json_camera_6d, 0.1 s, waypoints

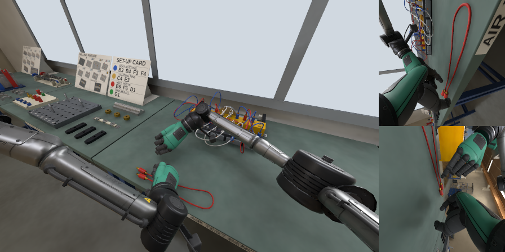R -114 86 545, -68 35 65, -44 52 -73, 17, tips 15 24 124, 16 70 125, 6 43 74, -10 40 66, -21 39 60. L -108 182 432, -65 34 68, -49 50 -72, 30, tips 15 -16 124, 15 -78 126, 6 -44 74, -10 -40 66, -22 -39 60. Base. Camera 430, 1 -82 -58
{"right": {"position": [-0.114, 0.086, 0.545], "rotation": [0.592, 0.781, 0.198, -0.438, 0.518, -0.735], "gripper": 0.017, "thumb": [0.015, 0.024, 0.124], "index": [0.016, 0.070, 0.125], "middle": [0.006, 0.043, 0.074], "ring": [-0.010, 0.040, 0.066], "little": [-0.021, 0.039, 0.060]}, "left": {"position": [-0.108, 0.182, 0.432], "rotation": [0.580, 0.798, 0.166, -0.485, 0.502, -0.716], "gripper": 0.030, "thumb": [0.015, -0.016, 0.124], "index": [0.015, -0.078, 0.126], "middle": [0.006, -0.044, 0.074], "ring": [-0.010, -0.040, 0.066], "little": [-0.022, -0.039, 0.060]}, "base": [0.000, 0.000, 0.000]}

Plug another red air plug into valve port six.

{"right": {"position": [-0.114, 0.084, 0.545], "rotation": [0.591, 0.783, 0.195, -0.444, 0.517, -0.731], "gripper": 0.017, "thumb": [0.015, 0.024, 0.124], "index": [0.015, 0.070, 0.125], "middle": [0.006, 0.044, 0.074], "ring": [-0.010, 0.040, 0.066], "little": [-0.021, 0.039, 0.060]}, "left": {"position": [-0.094, 0.202, 0.428], "rotation": [0.587, 0.792, 0.169, -0.474, 0.506, -0.721], "gripper": 0.030, "thumb": [0.015, -0.016, 0.124], "index": [0.015, -0.077, 0.126], "middle": [0.006, -0.044, 0.074], "ring": [-0.010, -0.041, 0.065], "little": [-0.021, -0.039, 0.060]}, "base": [0.000, 0.000, 0.001]}
